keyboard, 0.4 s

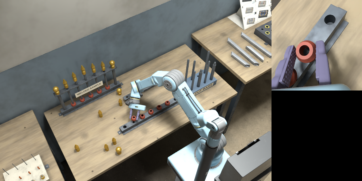R -111 1497 952, -21 57 -79, -97 -1 26, 33. Base. Camera 1562, -4 79 61, 100 6 0

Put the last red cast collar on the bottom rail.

> a2 f15 s9 x33
